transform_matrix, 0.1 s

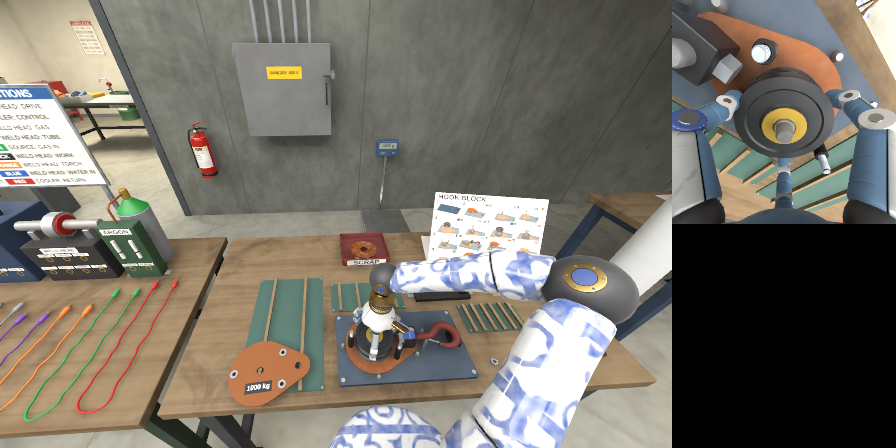R 405 36 52, 0 0 -100, -29 96 0, 101, tips 0 -58 147, 51 29 147, -52 30 147. Base. Camera 28 151 743, 80 0 -60, -1 -100 0
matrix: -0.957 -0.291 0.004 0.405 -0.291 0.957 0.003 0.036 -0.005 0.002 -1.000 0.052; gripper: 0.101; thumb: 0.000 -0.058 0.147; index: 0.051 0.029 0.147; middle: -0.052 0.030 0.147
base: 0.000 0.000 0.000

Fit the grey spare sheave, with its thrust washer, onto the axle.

matrix: -0.957 -0.292 0.003 0.405 -0.292 0.957 0.002 0.036 -0.003 0.001 -1.000 0.052; gripper: 0.083; thumb: 0.000 -0.059 0.147; index: 0.051 0.029 0.148
